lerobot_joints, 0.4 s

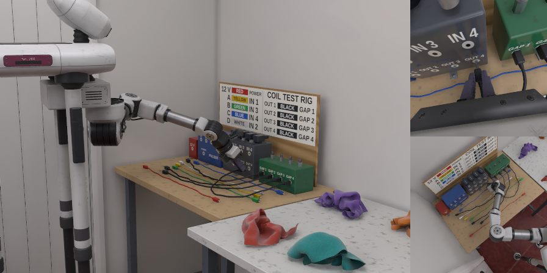R joints -67 97 104 108 124 54 -67, 839 148 56, 62 12 -77, 18 -98 0, 15. Torso joints 622. Base. Camera -157 -1826 617, 38 90 -19, 92 -39 0
{"j1.pos": -67.3, "j2.pos": 97.5, "j3.pos": 103.5, "j4.pos": 108.3, "j5.pos": 124.4, "j6.pos": 53.6, "j7.pos": -66.9, "grip.pos": 14, "t1.pos": 621.5, "forward.pos": 0.0, "left.pos": 0.0, "turn_left.pos": 0.0}

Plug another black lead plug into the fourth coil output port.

{"j1.pos": -65.2, "j2.pos": 97.0, "j3.pos": 103.5, "j4.pos": 104.3, "j5.pos": 122.7, "j6.pos": 52.9, "j7.pos": -64.7, "grip.pos": 0, "t1.pos": 621.4, "forward.pos": -0.1, "left.pos": -0.1, "turn_left.pos": 0.0}
